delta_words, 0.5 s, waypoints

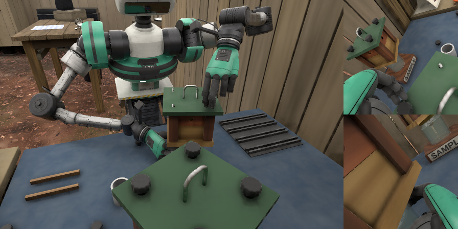R 49 455 559, 97 21 13, 13 -1 -99, 79, tips 15 -2 125, 24 92 126, 6 91 125, -10 43 56, -22 42 51. L 111 256 510, -1 100 0, 38 0 92, 31, tips 15 -24 125, 23 -70 125, 6 -69 125, -10 -40 62, -22 -40 56. Base. Camera 513, 0 51 86, 100 0 0

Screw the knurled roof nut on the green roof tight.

R right 0 tipaway 0 close 15t503536498i499482500m500482498r501499501l501499501 L near 2 ccw 63 open 1t500500500i500500500m500500500r500500503l501500503 B500500500
